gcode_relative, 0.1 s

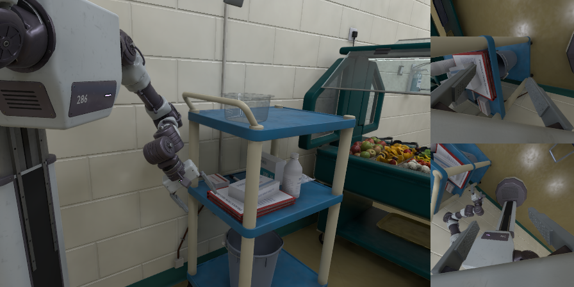R 431 -124 643, -22 22 -95, 11 -96 -24, 104. L 328 240 118, 50 31 -81, -80 -18 -57, 104. Camera 455 -564 528, -9 96 -26, 99 11 3

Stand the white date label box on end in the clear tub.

T2 G91 G1 X-1.9 Y19.8 Z0.7 A2.3 B2.8 C-0.1 S104.0
